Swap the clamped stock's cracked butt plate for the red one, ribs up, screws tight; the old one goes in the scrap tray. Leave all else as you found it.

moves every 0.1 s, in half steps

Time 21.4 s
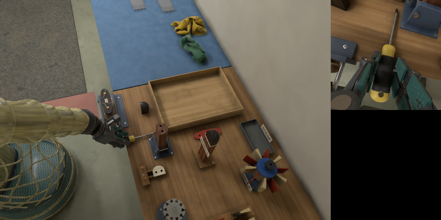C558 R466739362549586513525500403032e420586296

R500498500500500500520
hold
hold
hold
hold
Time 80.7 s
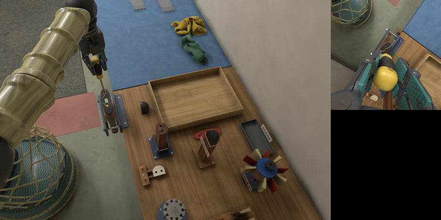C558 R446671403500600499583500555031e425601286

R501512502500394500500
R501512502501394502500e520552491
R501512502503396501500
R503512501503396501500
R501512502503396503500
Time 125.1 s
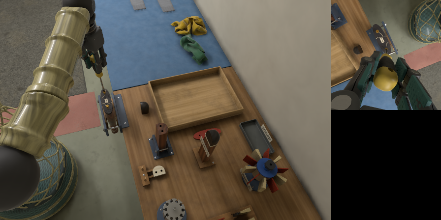C558 R446669403502600499410502544031e431616285

R498486501502514504500
R498476501
R499470498500508500500
R505470482500526500500
R513474461502548499500
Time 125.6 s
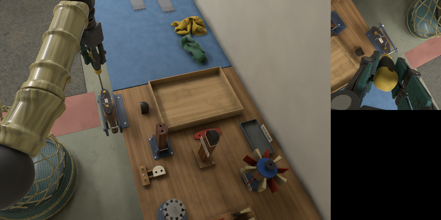C558 R447663402500600499418500557031e429613283

R520482438502576499500
R523490421500596500500e466480436
R525494416500604500500e462482432
R526500418499606498500e458482433
R525510420504606494500e456486432
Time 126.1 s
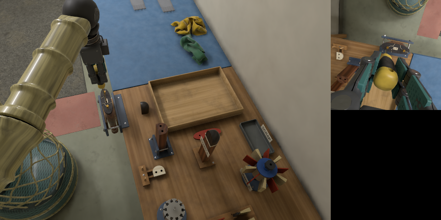C558 R453660381501600500491500600031e420607266

R525522425508604488500e454492429
R522534433515600480500e452500428
R519544445521594473500e454512429
R515550460524584471500
R510554473530578473500
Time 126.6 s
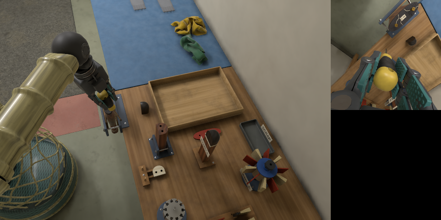C558 R459671364523597507571479567031e408609247

R507558481532574474500
R506558489538568476500e483540462
R504556494540566477500e491552467
R503558497544564480500e496558471
R501560502548562480500e501570473
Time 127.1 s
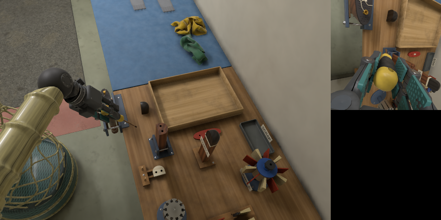C558 R461687361550585515586449499031e403620237

R502560504551560481500e505582478
R502560504556558483500e504594480
R501562502561558485500e501610478
R501560502564554486500e497618479
R501558502562546487500e492618482
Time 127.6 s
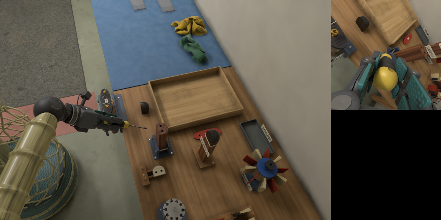C558 R461702361570568521563456436031e404646231

R502556504560542488500
R502564504559536484500e489602496
R503576501558530478500e494574501
R503584501551520472500e501562511
R501588502533508465500e500576515
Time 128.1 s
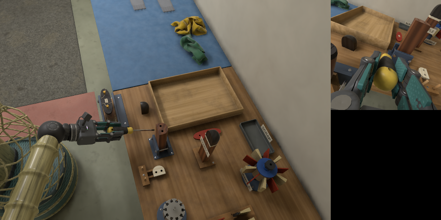C558 R462722361588538526529498404031e402670230

R501588502517502461500e495594518
R499582503510500465500e493592519
R499570503508500470500
R499548503506500480500
R498528501502500490520
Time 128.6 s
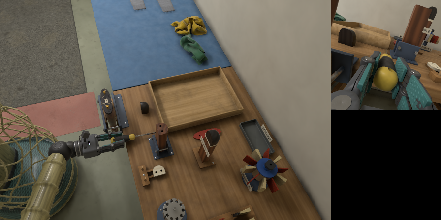C558 R462742361595508529529500404031e401690234

R498512501
hold
hold
hold
hold
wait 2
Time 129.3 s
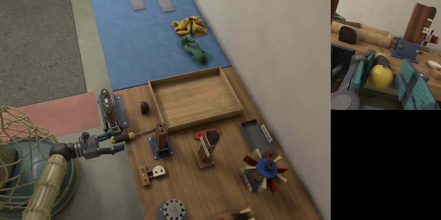C558 R462744361596507529529500404051e401692235

R502500499
hold
hold
hold
R501496502
R500476500
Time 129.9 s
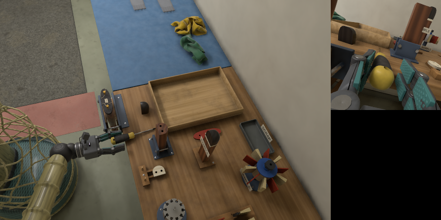C558 R462743361596507528529500404051e401691235

R500452500
R498426501496500502500
R498410501490500507500e501444482
R499408503472496515500e494440478
R498416505455492523497e493444479
